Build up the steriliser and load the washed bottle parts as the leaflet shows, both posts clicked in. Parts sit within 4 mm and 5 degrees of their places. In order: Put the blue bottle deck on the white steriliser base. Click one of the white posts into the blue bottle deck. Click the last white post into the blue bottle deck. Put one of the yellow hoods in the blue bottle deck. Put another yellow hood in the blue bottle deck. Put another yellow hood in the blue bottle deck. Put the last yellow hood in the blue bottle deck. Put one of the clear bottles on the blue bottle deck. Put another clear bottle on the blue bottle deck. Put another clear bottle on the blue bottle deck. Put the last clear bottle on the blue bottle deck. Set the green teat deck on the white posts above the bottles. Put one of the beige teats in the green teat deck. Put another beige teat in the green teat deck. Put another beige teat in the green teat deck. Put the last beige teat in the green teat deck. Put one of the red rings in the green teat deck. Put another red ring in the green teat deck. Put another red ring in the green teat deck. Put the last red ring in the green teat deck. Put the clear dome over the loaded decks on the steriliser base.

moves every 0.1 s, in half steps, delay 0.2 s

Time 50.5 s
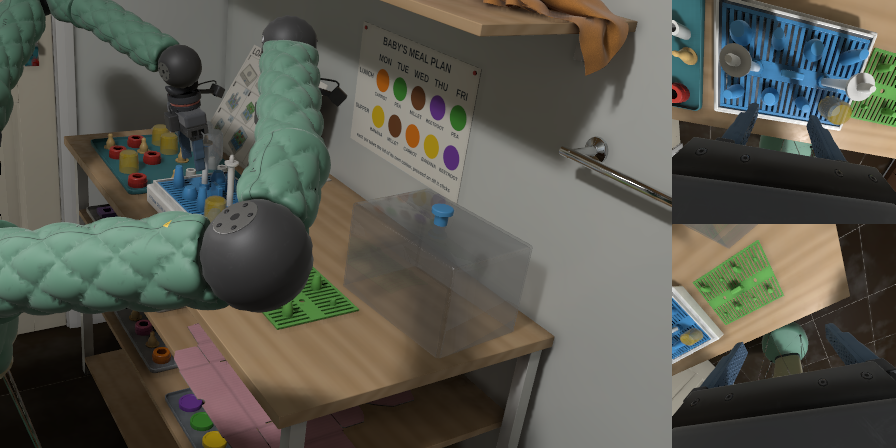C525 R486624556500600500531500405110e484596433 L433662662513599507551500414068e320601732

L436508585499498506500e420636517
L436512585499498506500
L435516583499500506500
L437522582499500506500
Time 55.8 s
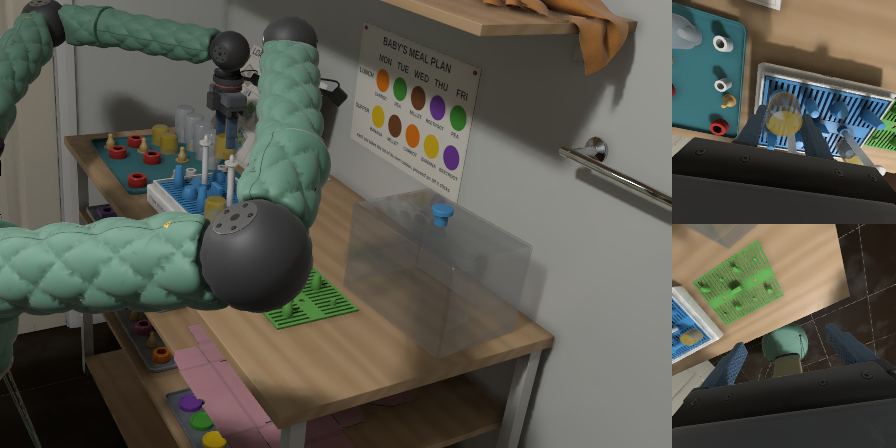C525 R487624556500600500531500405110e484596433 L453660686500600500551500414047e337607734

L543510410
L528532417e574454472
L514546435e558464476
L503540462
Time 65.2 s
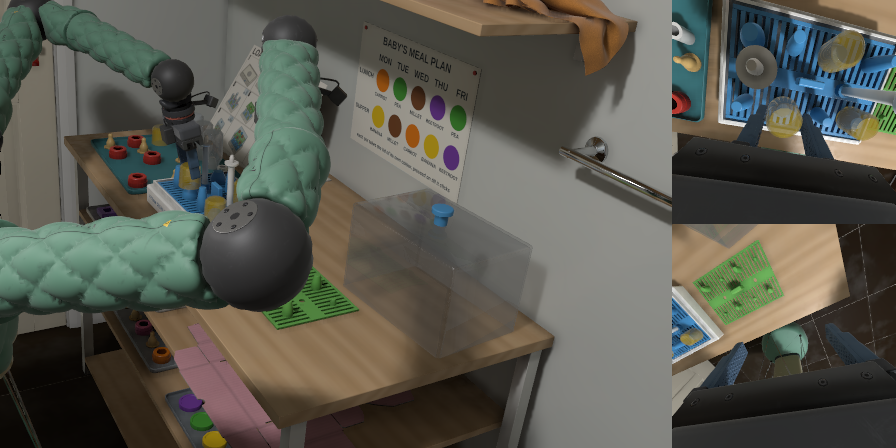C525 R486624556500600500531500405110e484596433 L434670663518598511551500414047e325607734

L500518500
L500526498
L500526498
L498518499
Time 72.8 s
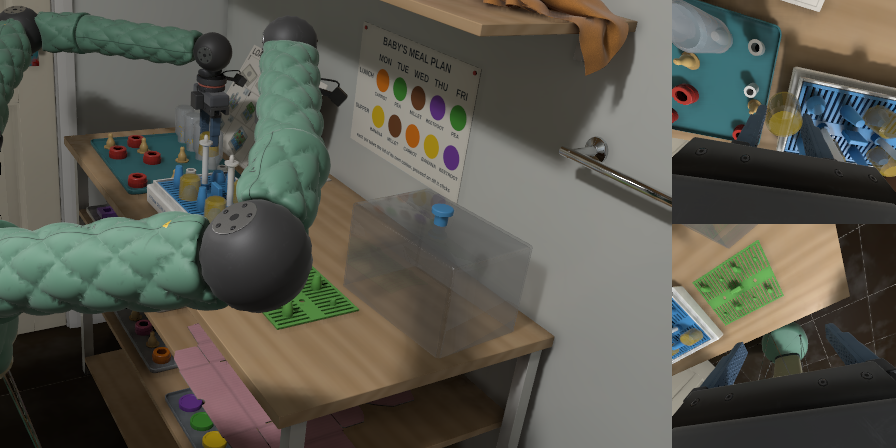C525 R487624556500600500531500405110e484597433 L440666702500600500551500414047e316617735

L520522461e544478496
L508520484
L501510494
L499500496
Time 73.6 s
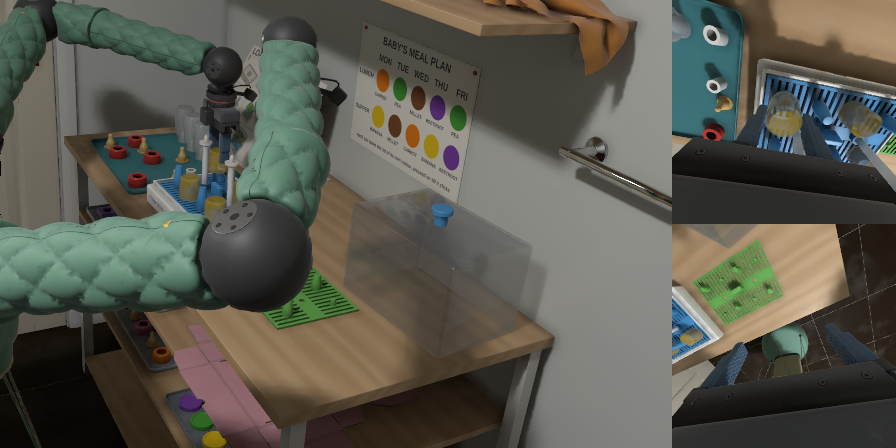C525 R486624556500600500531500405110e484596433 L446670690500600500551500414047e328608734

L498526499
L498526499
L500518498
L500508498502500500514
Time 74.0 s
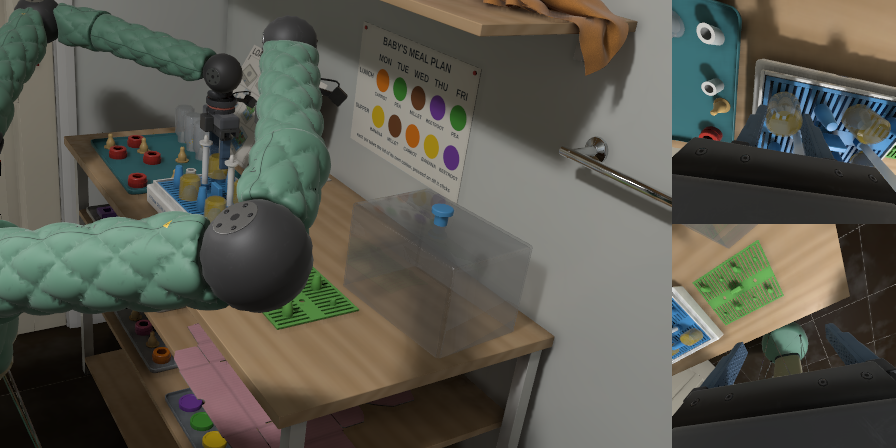C525 R487624556500600500531500405110e484596433 L446676690500600500551500414047e328609735

hold
L497498497
hold
L500494498
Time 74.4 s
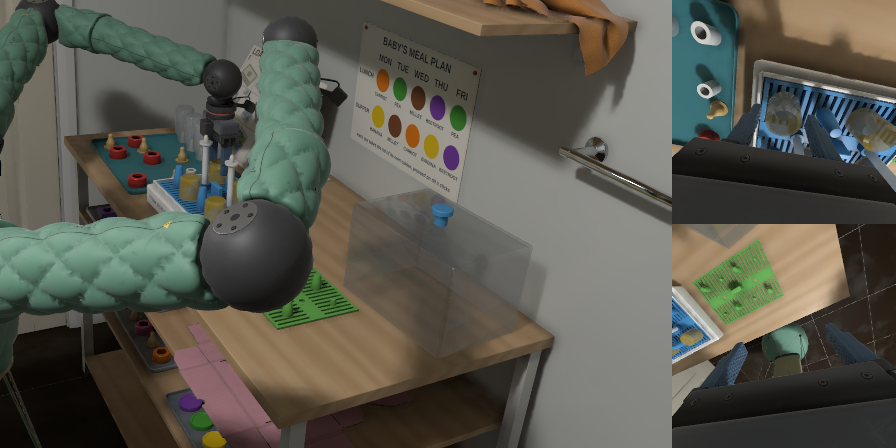C525 R487624556500600500531500405110e484596433 L446677690500600500551500414061e328609735

L500482498
L498466499500500500507
L496442501
L496428509500496500500e501486496
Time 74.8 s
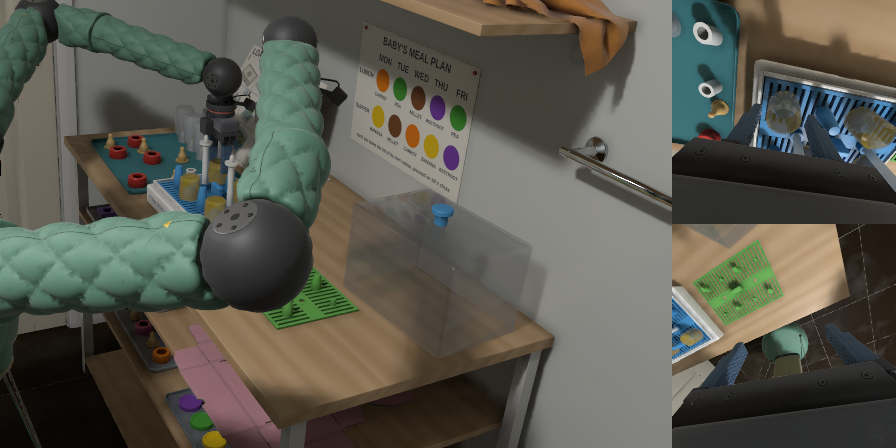C525 R487624556500600500531500405110e484596433 L446675690500600500551500414061e328608734

L493440530500488500500e494500499
L488464554500480500500
L485488577500472500500
L481504593500466500500
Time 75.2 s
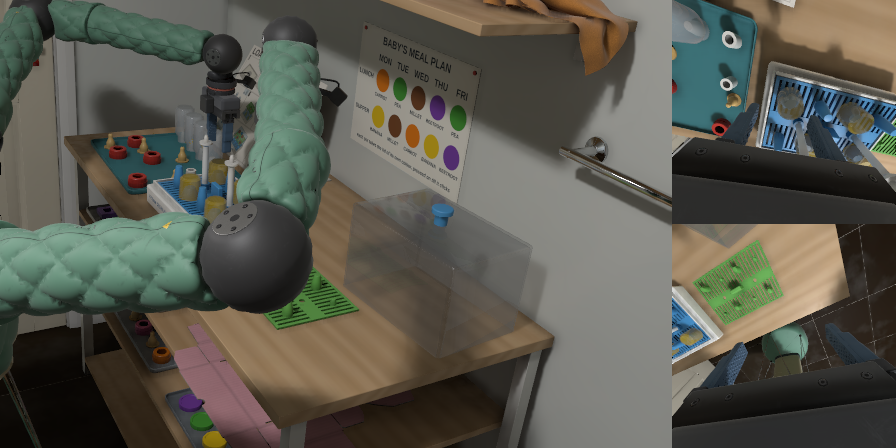C525 R487624556500600500531500405110e484596433 L445663697500600500558500418068e324609734

L479512595500466500500
L480512597502464500500e477536505
L480514597502464500500e482534504
L480514597502464501500e486528503
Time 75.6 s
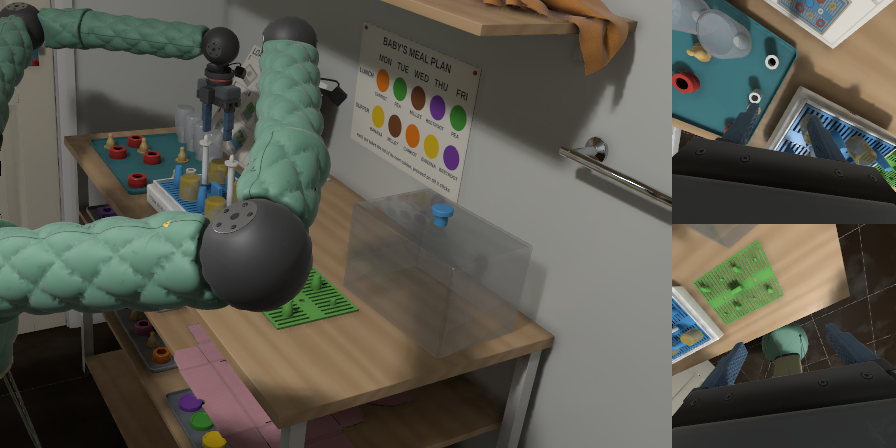C525 R486624556500600500531500405110e484596433 L441665718500600500577499436068e315617735

L481512593502466500500
L483512584502470500500
L485508561502478500500
L492504535500486500500
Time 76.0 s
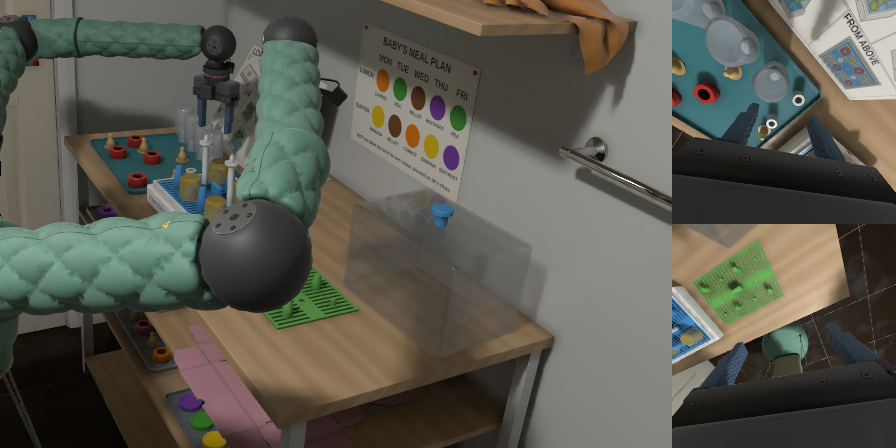C525 R487624556500600500531500405110e484597432 L437669739500600500590500457068e310624736

L495500515
hold
hold
hold
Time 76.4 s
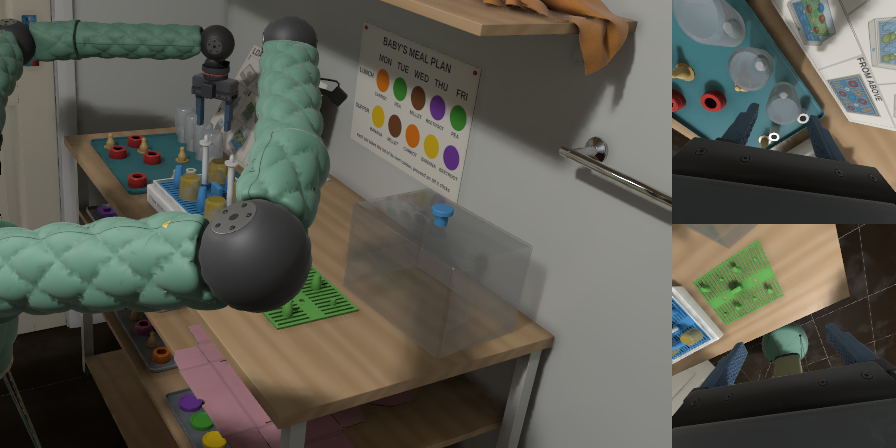C525 R487624556500600500531500405110e484597432 L436670744500600499593499463068e310625736

L500508498
L500522500
L500532500
L500536498
L497526497
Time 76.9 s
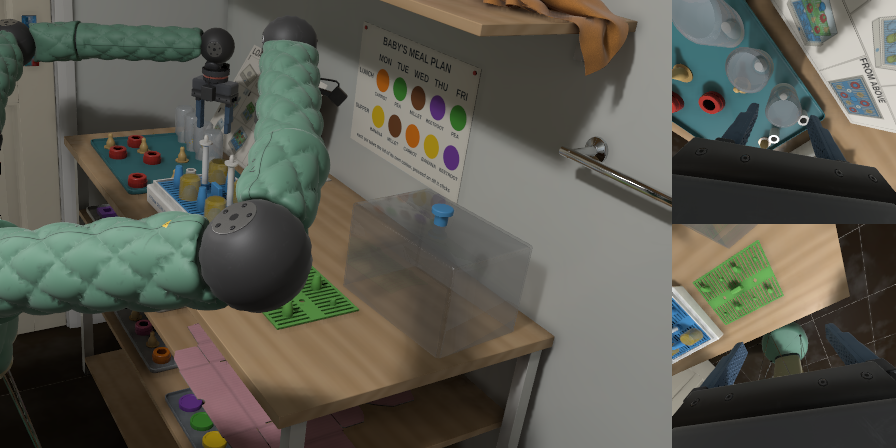C525 R487624556500600500531500405110e484597433 L436673744500600500593500463068e310626736

L497510497502500500500
hold
L500496498
L500496498500500500460
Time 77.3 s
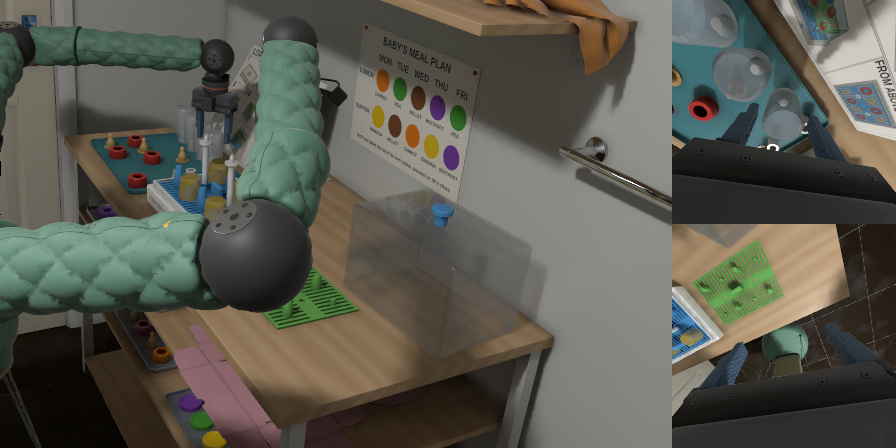C525 R487624556500600500531500405110e484597432 L436679744500600500593500463068e309627736

L498498499500500500460
L498496499500500500460
L498496499500500500460
L499496496500500500490
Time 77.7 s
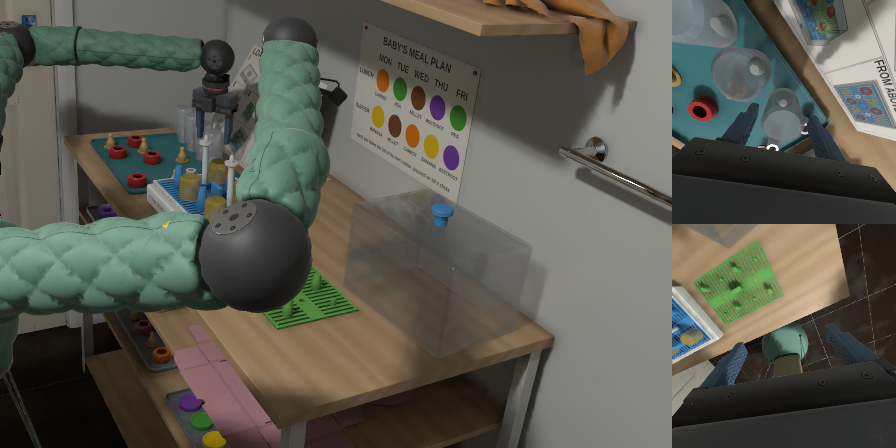C525 R487624556500600500531500405110e484597432 L436679744500600500593500463067e309627736

L499496496500500500490
L498494499500500500490
L498480499500500500490
L499462496
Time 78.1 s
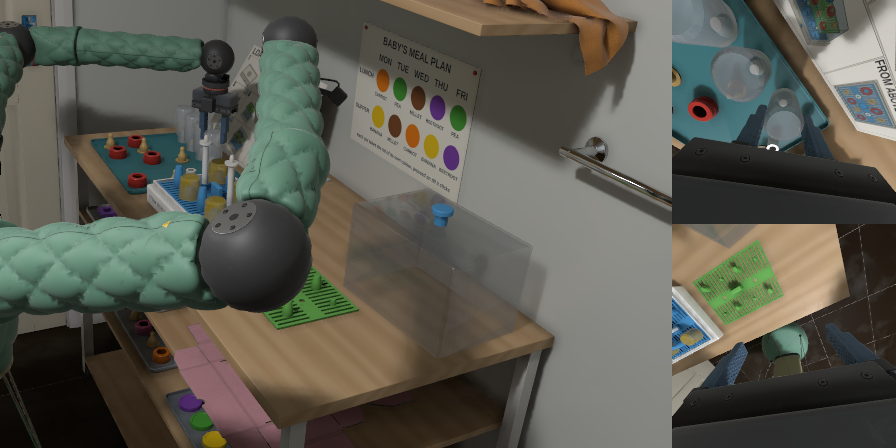C525 R487624556500600500531500405110e484597432 L436679744500600500593500463047e310627736

L499436494
L500416492e516470498
L509414475500504500500e526462498
L516424453500510502500e530452497
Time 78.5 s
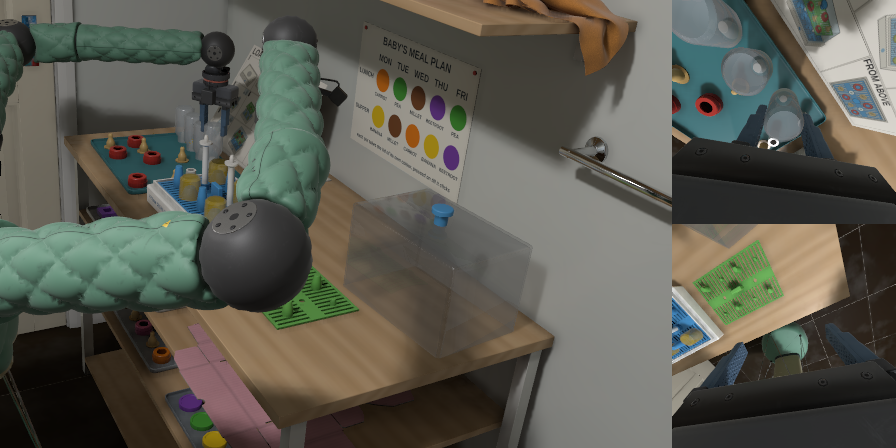C525 R487624556500600500531500405110e484597432 L436672744500600500593500463047e310625736

L525440431500514502500e536446496
L531452415500516500500e542444494
L533458404500518500500e548444493
L533460404500518500500
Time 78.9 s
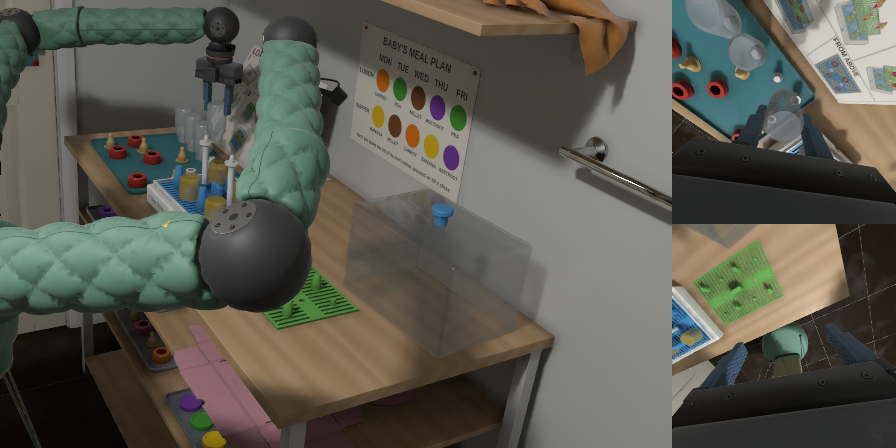C525 R487624556500600500531500405110e484597432 L440655733500600500590500456047e316615735

L533460404498518500500
L534460402498518499500
L535466404500520498500e560444484
L535474404500520500500e564448483
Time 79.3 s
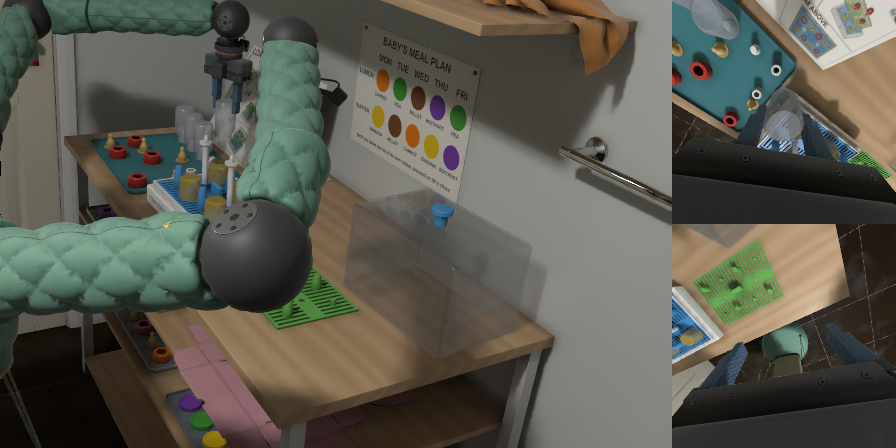C525 R487624556500600500531500405110e484596433 L448647712500600500583501444047e325602732

L536486401500518500500e568452482
L536496399500518500500
L536500399498520499500
L536500399498520499500e575460476
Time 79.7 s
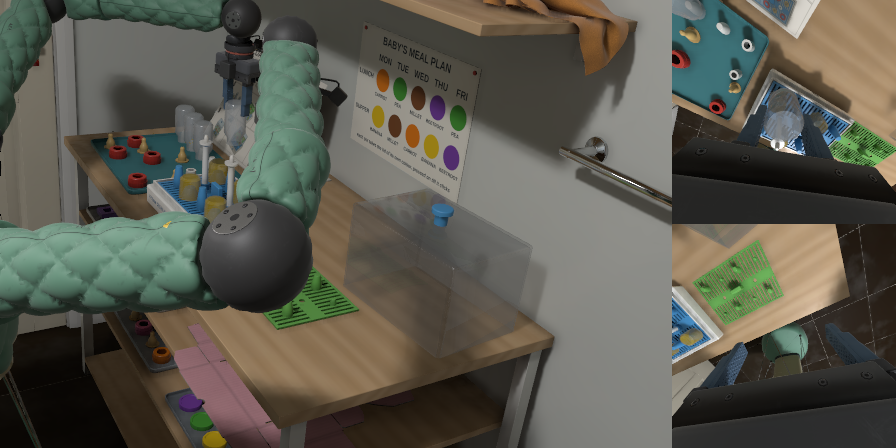C525 R487624556500600500531500405110e484596433 L456643691500600501574501433047e338591729

L534500400500520500500e580462473
L535502395500520500500e585460468
L536502397498520500500e584462466
L536504401498518499500e584468464
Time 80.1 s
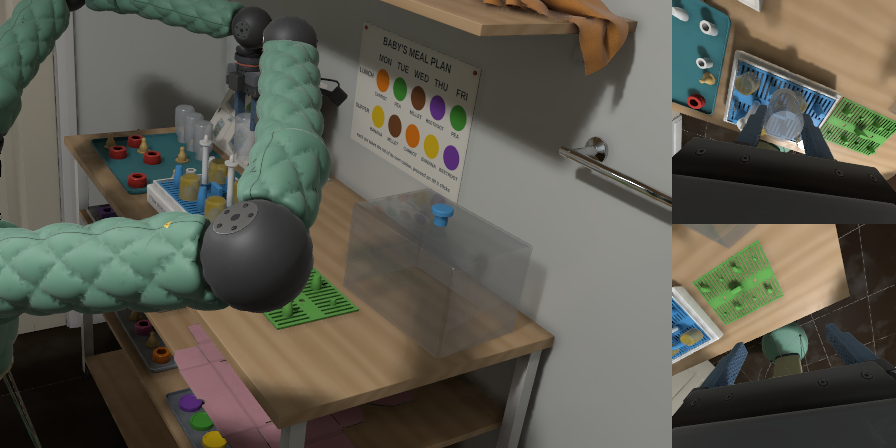C525 R487624556500600500531500405110e484596433 L464644670500600501563501422047e352582723

L530516419500516498500e575482470
L519530440500512500500
L509532467
L503526487500502498500
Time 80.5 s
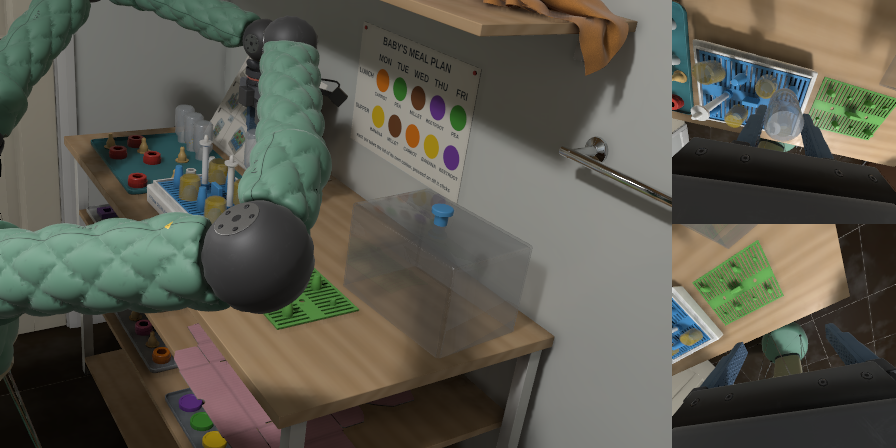C525 R487624556500600500531500405110e484596433 L472647651500600501552501415047e366577717

L499514496
hold
L498496500500500500500
hold
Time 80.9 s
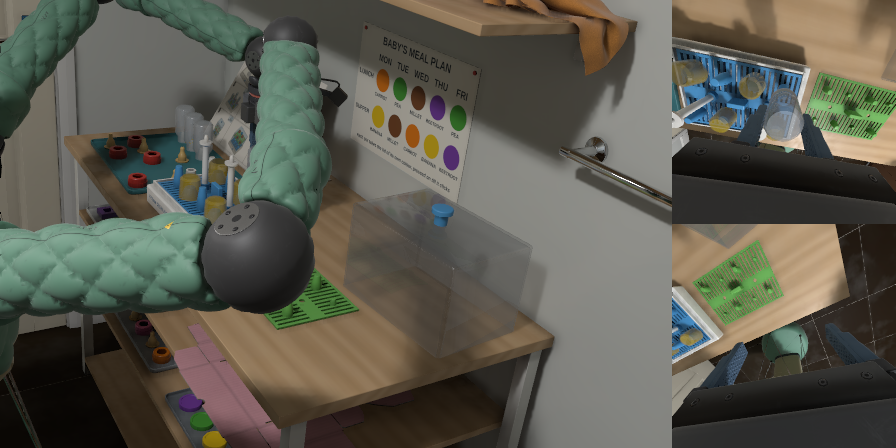C525 R487624556500600500531500405110e484596433 L473652648500600500551500414047e368577716

hold
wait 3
L498498500
hold
hold
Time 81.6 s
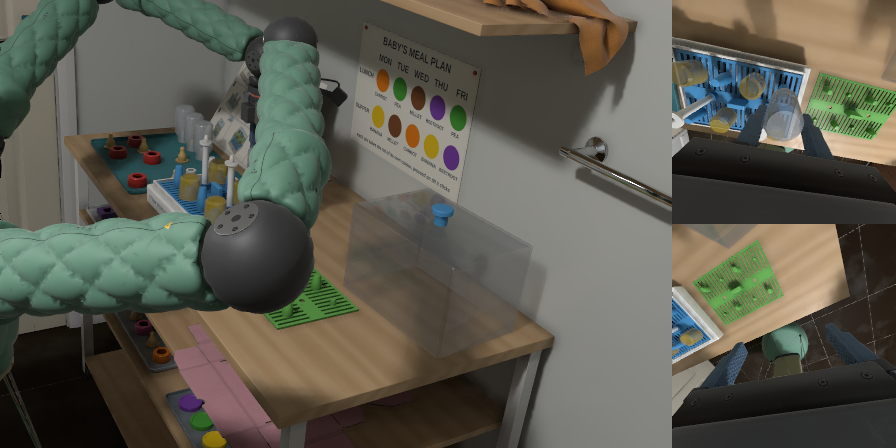C525 R487624556500600500531500405110e484596433 L473652649500600500551500414047e368577717

hold
L500508498
L500520500
L500532500
L498538500
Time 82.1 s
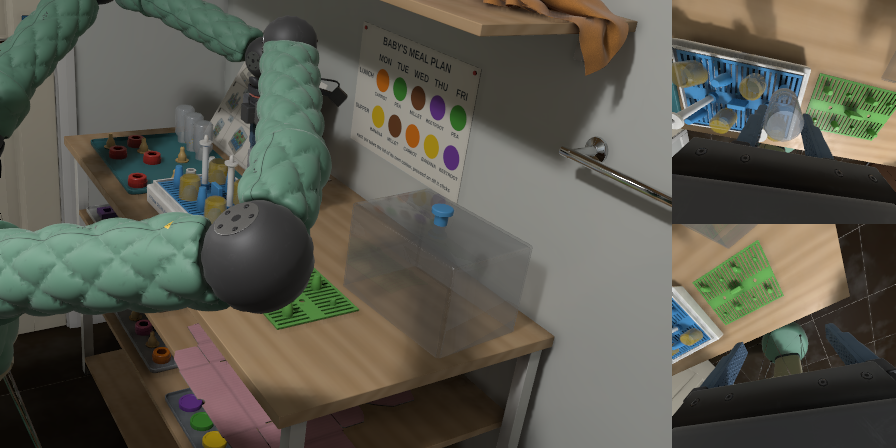C525 R487624556500600500531500405110e484596433 L473654649500600500551500414047e368578717

L498538499e522522505
L498534499
L498524499
L498512499500500500516
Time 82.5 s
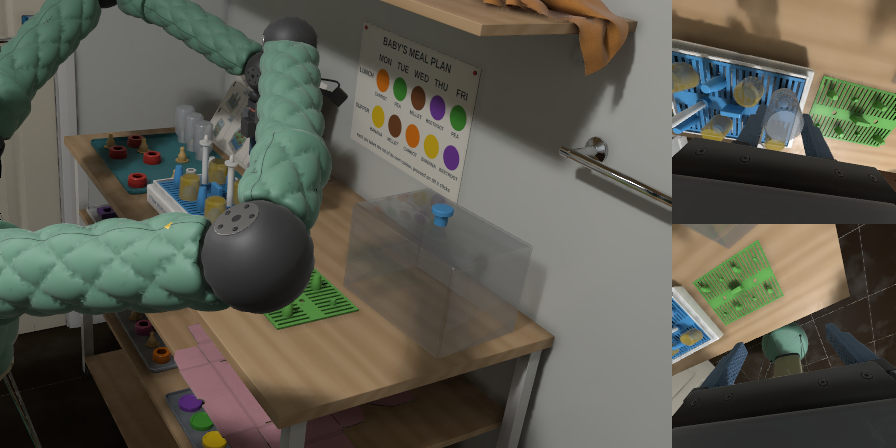C525 R487624556500600500531500405110e484596433 L473662649500600500551500414047e370581718

hold
hold
hold
L500494498
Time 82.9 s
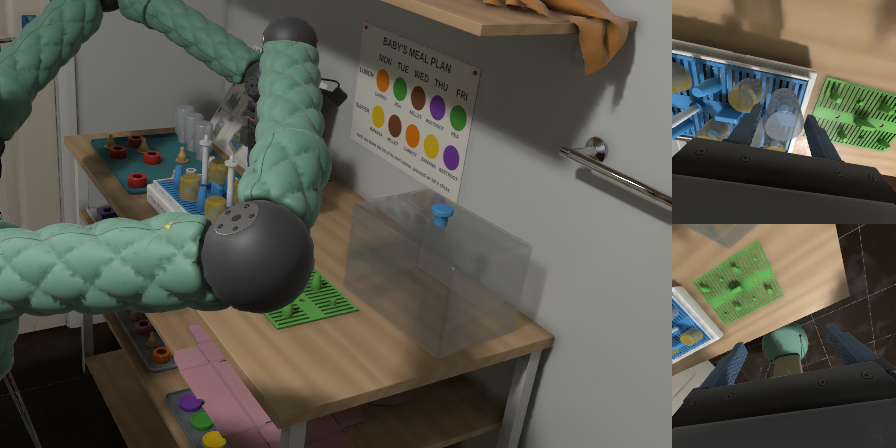C525 R487624556500600500531500405110e484596433 L473665649500600500551500414063e371582718

L500482498
L498462499500500500506
L496434501
L494416508500502500500e489486496
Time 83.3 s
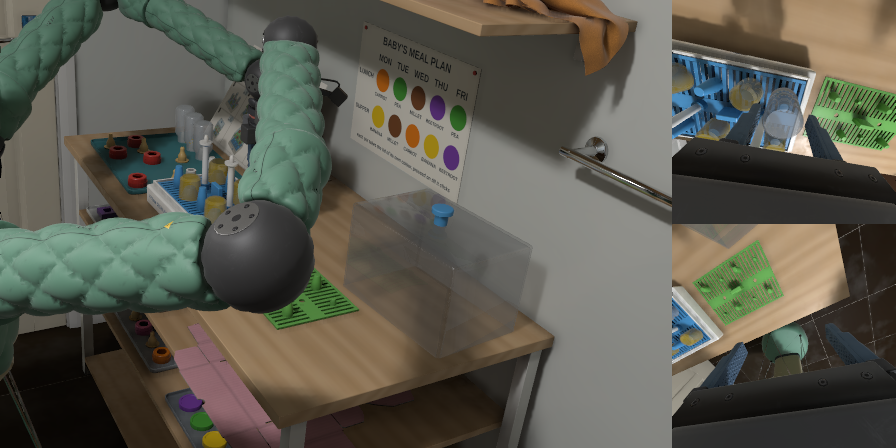C525 R487624556500600500531500405110e484596433 L473662649500600500551500414063e370580718

L484428528500506500500
L474450555500510500500
L466480582500514500500
L459502596500516500500e441552538
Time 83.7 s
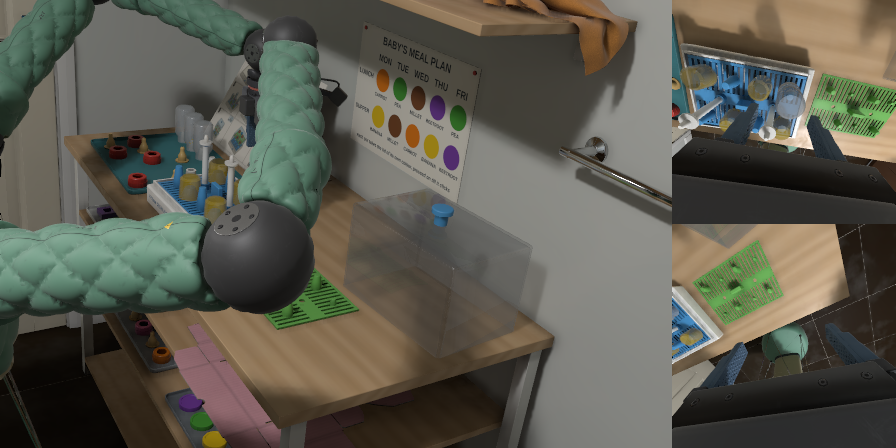C525 R487624556500600500531500405110e484596433 L470648656500600500547500412069e361579720

L456514601500516500500e438564541
L454520603500518500500e438562535
L456520601502518501500e441556530
L455520599502518501500e444556525
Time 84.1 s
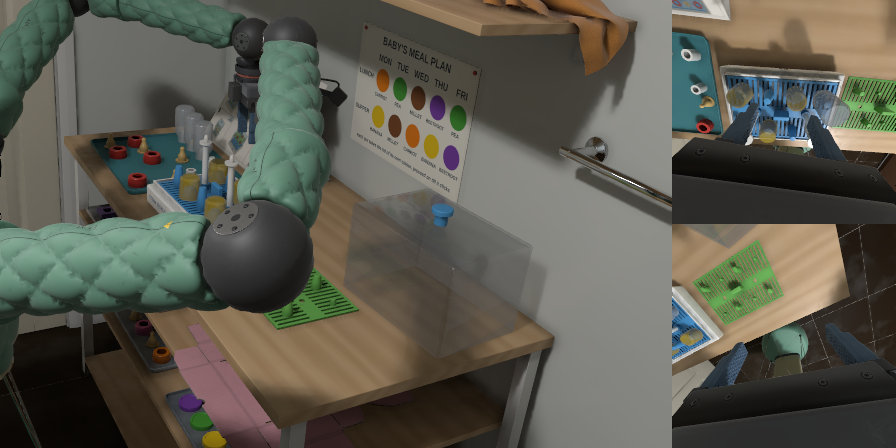C525 R486624556500600500531500405110e484596433 L461650677500600499536499407069e345592728

L457520598502518500500e445554521
L456520601502518500500e445558519
L456520603502516500500e448558516
L456522601500516502500e454556513
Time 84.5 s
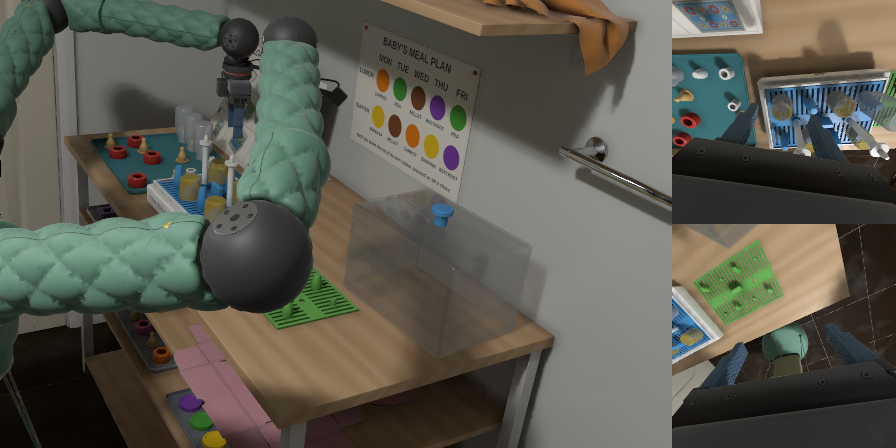C525 R487624556500600500531500405110e484596433 L453655697501600500524500403069e334602732

L457520598500518502500
L457520598502518500500
L457520598502516500500
L455520599502516500500
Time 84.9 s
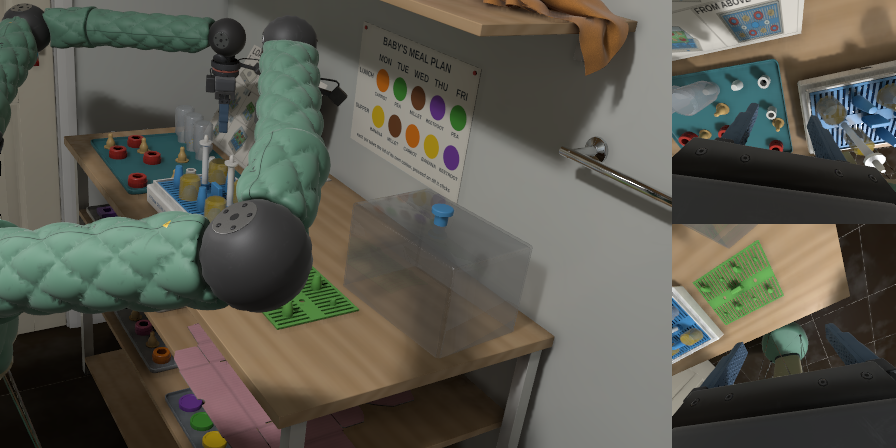C525 R487624556500600500531500405110e484596433 L444660719500600499511499401069e320615736

L458518600502518500500
L458520600502518501500
L459520596502516501500
L463518587502514500500
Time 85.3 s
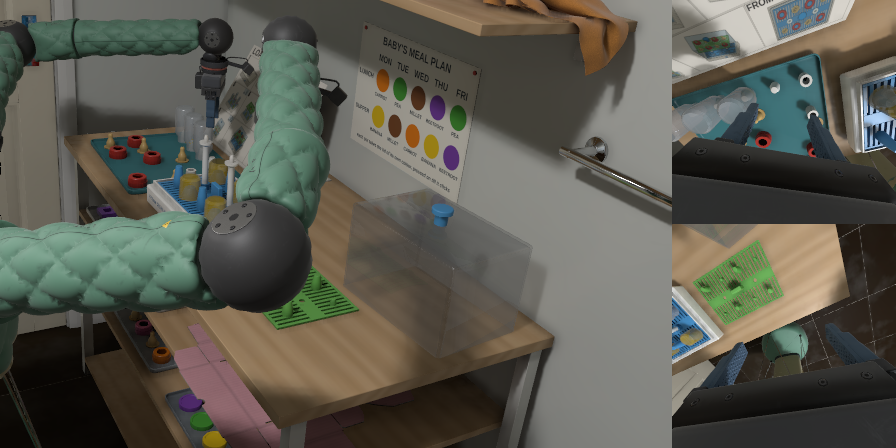C525 R486624556500600500531500405110e484597432 L434665741500600500498500400069e310626736

L473510560502510500500
L483504535500506502500
L492498516502504501500
L497496503502502500500
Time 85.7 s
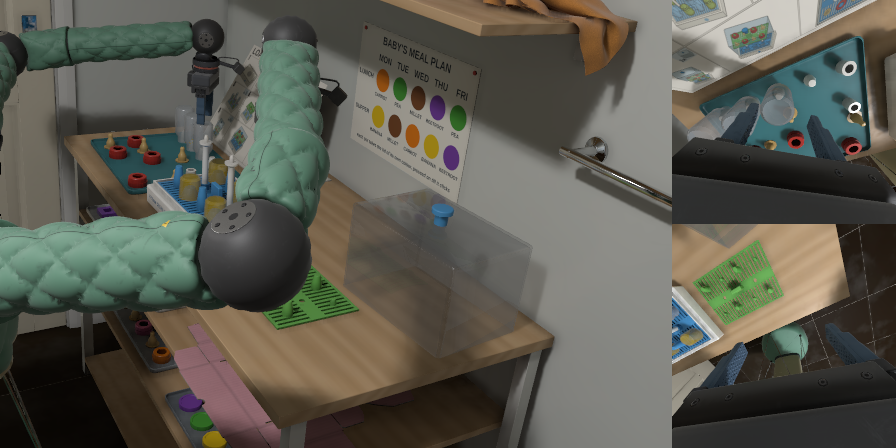C525 R486624556500600500531500405110e484597432 L427670758500600499489499401069e304633736

hold
hold
hold
hold
L499496496
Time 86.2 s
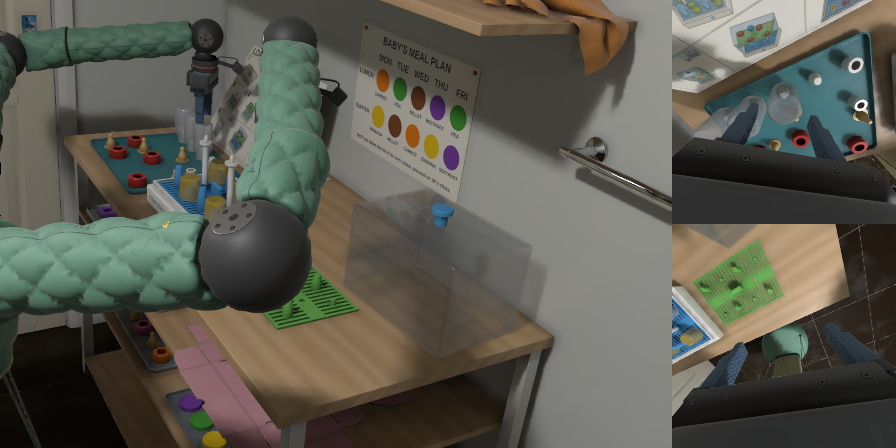C525 R487624556500600500531500405110e484597432 L427670759500600500488500401069e304634736

hold
L499496496
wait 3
L498508499
L498522500
L498532500
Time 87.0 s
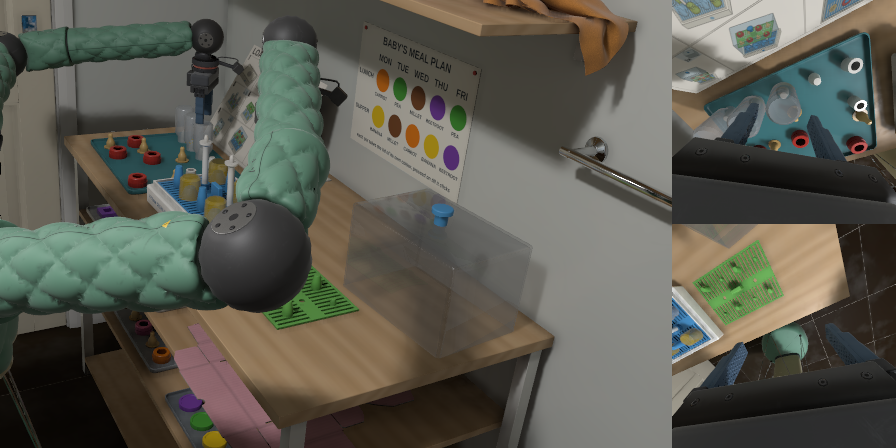C525 R487624556500600500531500405110e484597432 L427670759500600500488500401069e304633736

L498534499
L497526497
L497512497
hold
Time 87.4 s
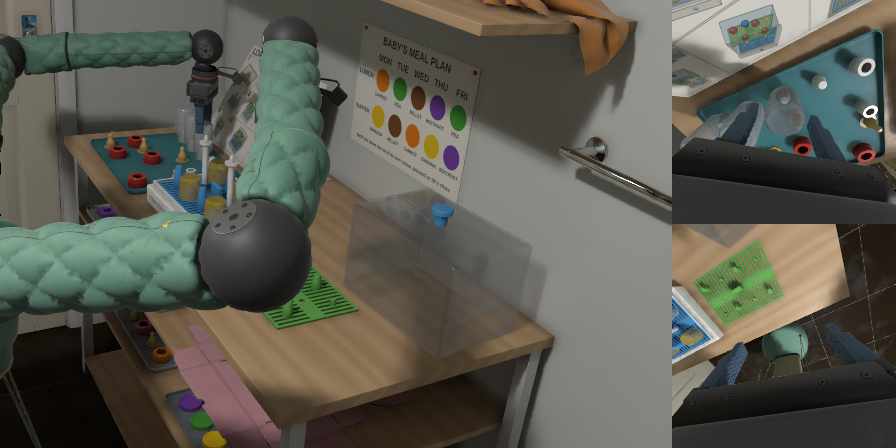C525 R487624556500600500531500405110e484597432 L427678759500600500488500401069e303636736

L500496498
L500496498500500500460
L500496498500500500460
L498496499500500500460
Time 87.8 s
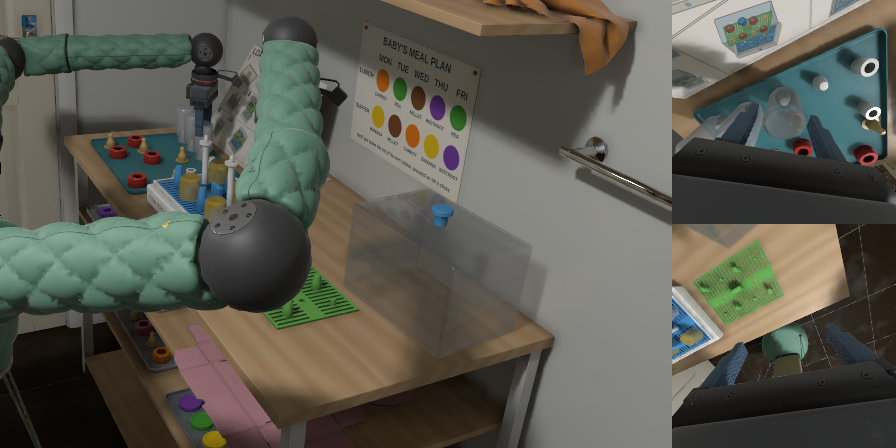C525 R487624556500600500531500405110e484597432 L427679759500600500488500401069e303636736

L498496499500500500460
L497494497500500500490
L499482496500500500490
L499464496500500500490
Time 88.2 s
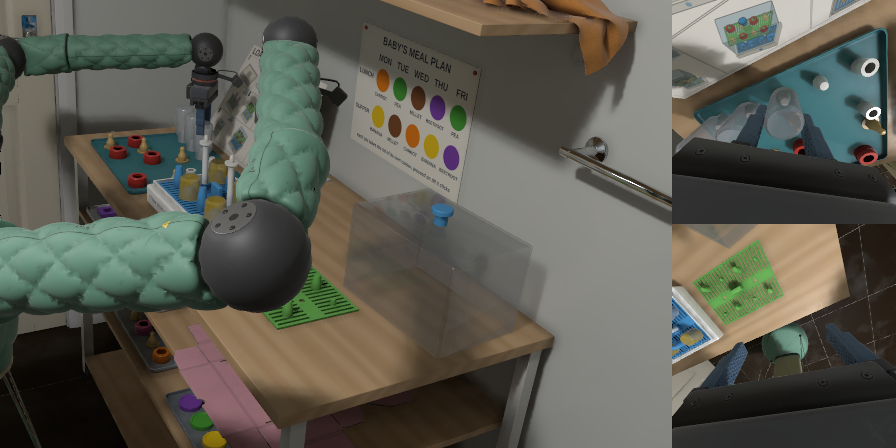C525 R487624556500600500531500405110e484597432 L427679759500600500488500401047e303636736

L499434496500500500490e515482503
L498414490502498500500
L493418471500496500500
L490430447500492500500
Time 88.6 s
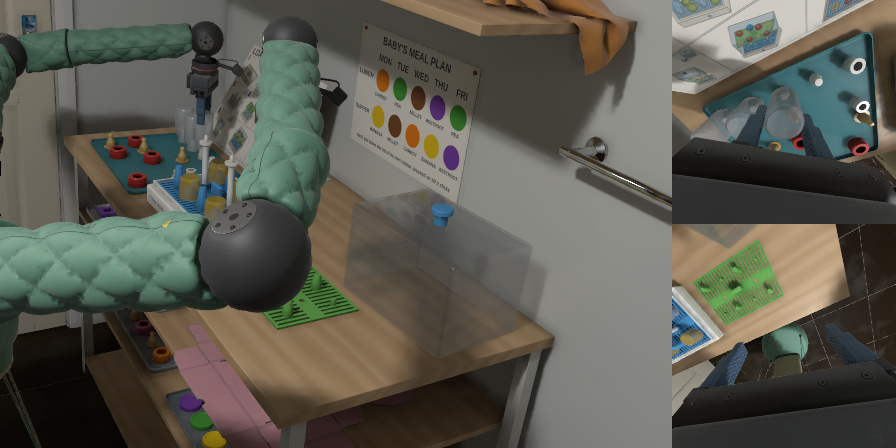C525 R487624556500600500531500405110e484597432 L427667758500600500489500401047e304634736

L486448423500488500500
L486466405500486500500
L486474395498484500500
L485474393498482500500
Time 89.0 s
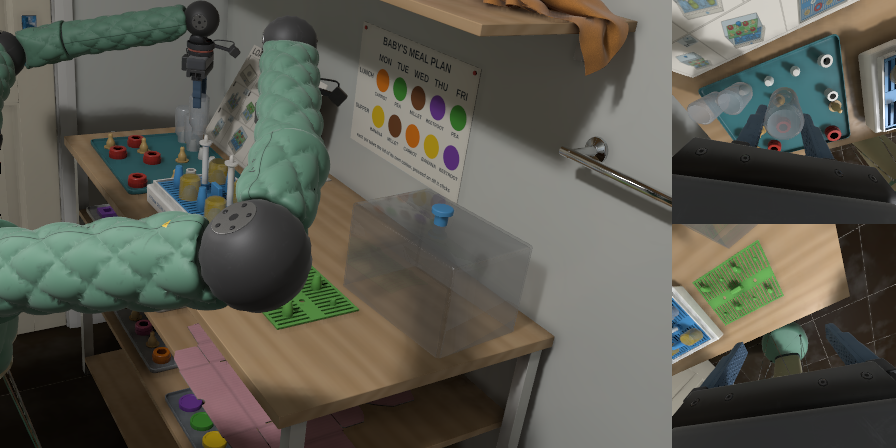C525 R486624556500600500531500405110e484597432 L425656743501600501497501400047e303634735

L487474390498482500500
L489474392498484500500
L492474389498484500500
L494474388500482500500
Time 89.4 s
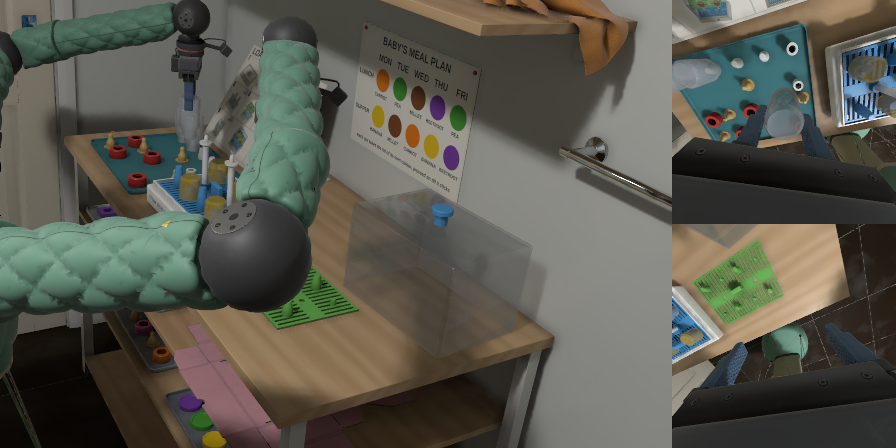C525 R486624556500600500531500405110e484597432 L422651721500600501509501400047e302632735

L499474389500482500500e529458501
L501474391498482500500e535450500
L505478390498482500500e541442499
L509480391498484500500e547436497
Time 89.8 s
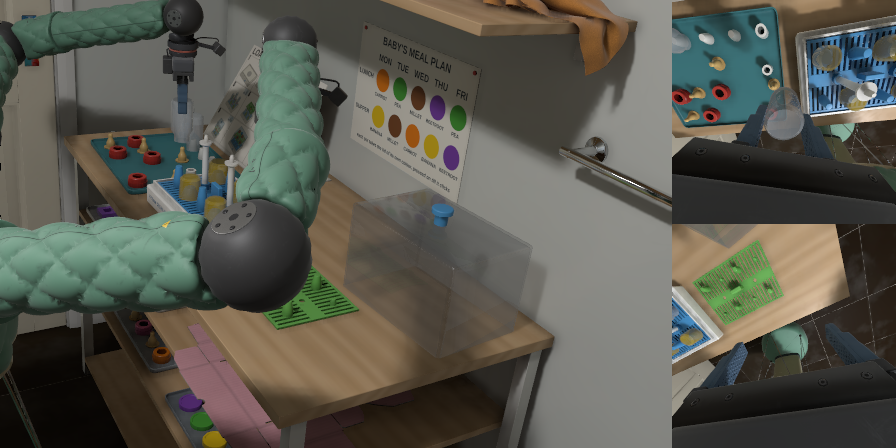C525 R487624556500600500531500405110e484597433 L422646698500600501523501403047e307625735

L517488389498484500500
L522496392498482500500
L531498394498482499500
L540500398498482499500e582418481
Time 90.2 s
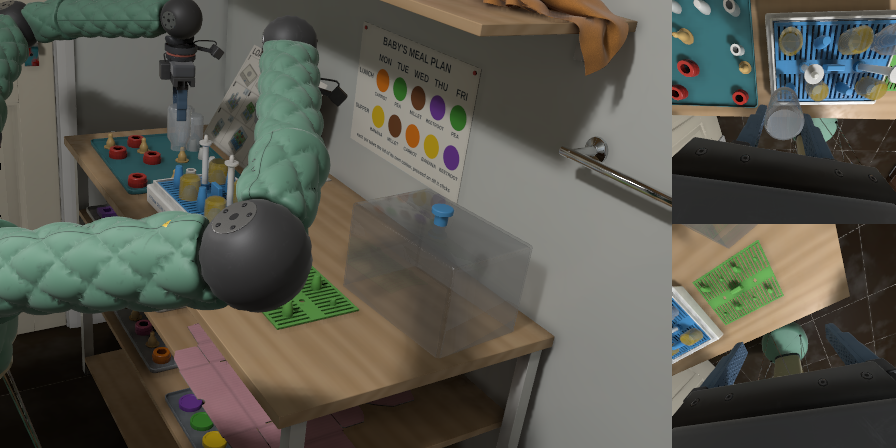C525 R487624556500600500531500405110e484596433 L425643675499600501535501406047e317609734

L551504404500484500500e595416476
L560508414500484500500e600418470
L556518433500486498500
L546530452498490499500
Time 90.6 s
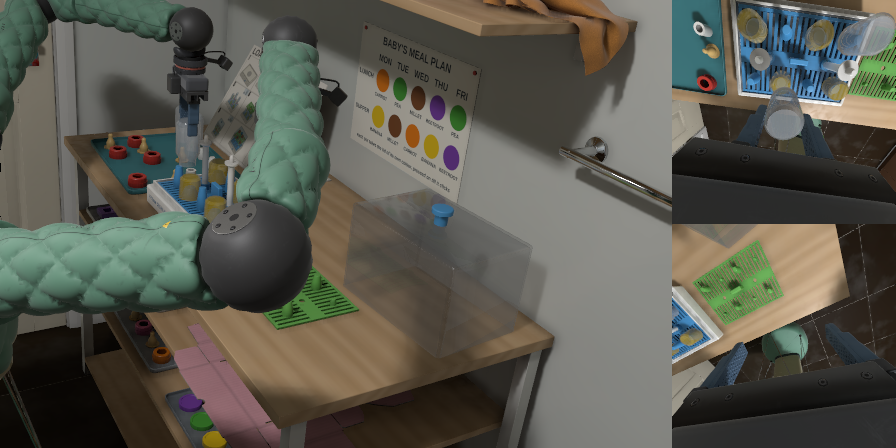C525 R487624556500600500531500405110e484597433 L436645655499600501546501411047e334592729

L527534473498494499500
L510526489
L501514498
hold
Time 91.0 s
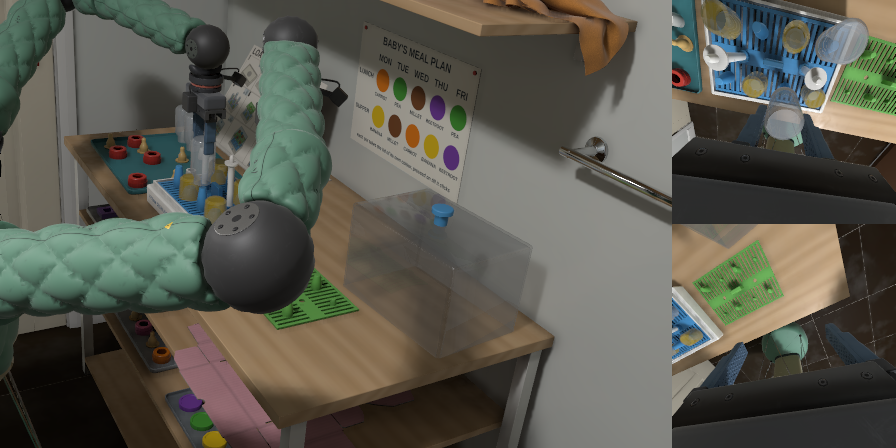C525 R487624556500600500531500405110e484596433 L442651649499600500551500414047e343587726

hold
hold
L499510496
L500522498
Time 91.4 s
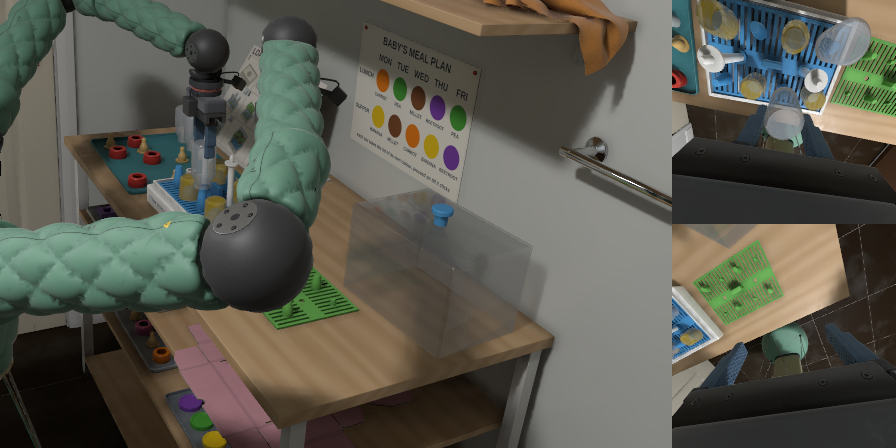C525 R487624556500600500531500405110e484596433 L443652649500600500551500414047e344587726

L498532499e517516504
L498536499e518518506
L500538498e519514504
L500534498e519510502
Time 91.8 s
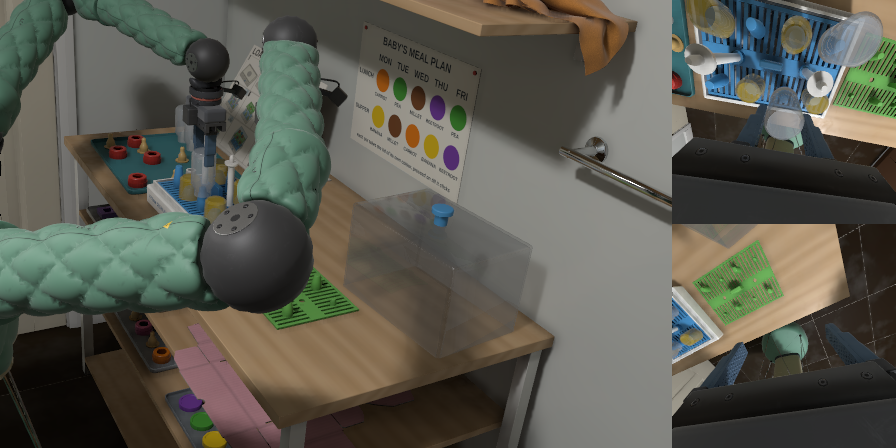C525 R487624556500600500531500405110e484596433 L443659649500600500551500414047e345590727

L497524497
L497510497500500500515
L500502498
hold
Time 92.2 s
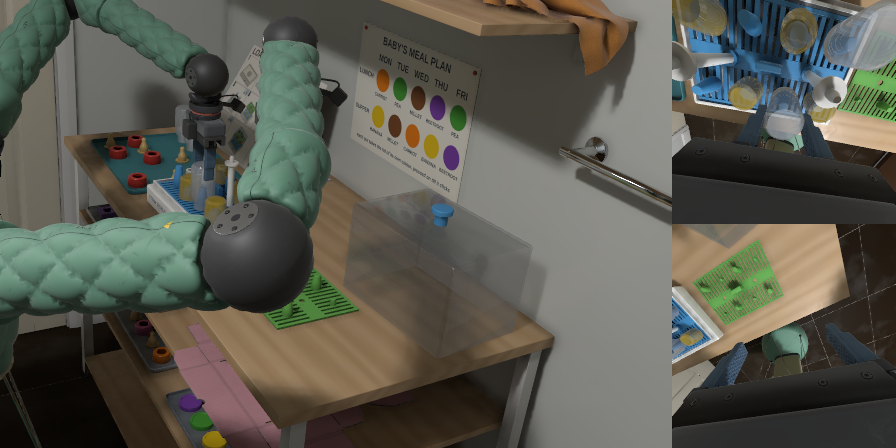C525 R487624556500600500531500405110e484596433 L443665649500600500551500414047e346591728

hold
L498496499
L498482499
L498462499500500500507
